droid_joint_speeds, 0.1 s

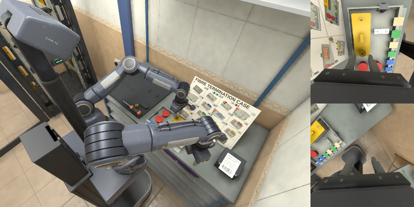R joints 30 -17 -1 114 -18 73 3, 242 -401 253, 0 0 -100, -50 -86 -1, 56. L joints -23 70 39 64 -52 77 -28, 475 -157 103, 0 0 -100, -100 9 0, 37. Torso joints 575. Base. Camera -68 -456 902, 48 44 -76, 69 -72 2

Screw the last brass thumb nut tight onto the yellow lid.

[0.00, 0.00, 0.00, 0.00, 0.00, 0.00, 0.01, 0.49, 0.04, -0.22, -0.23, 0.30, 0.20, -0.18, 1.23, 0.66, 0.000, 0.000, 0.000, 0.00]
